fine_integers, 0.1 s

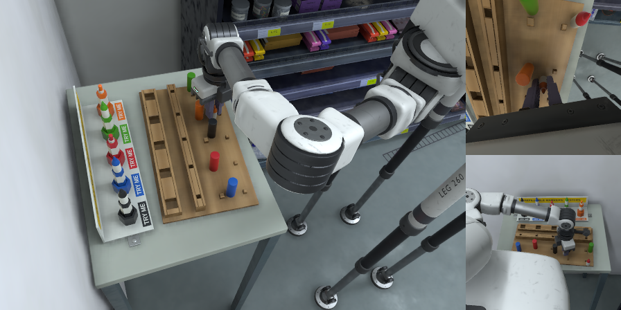R 578 -207 44, 0 1 -100, -94 -33 0, 16. Base. Camera 787 392 776, -25 -52 -82, -95 28 11
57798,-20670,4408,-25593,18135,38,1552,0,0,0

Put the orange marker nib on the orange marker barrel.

58370,-20789,8508,-26060,17459,40,772,-5,2,0
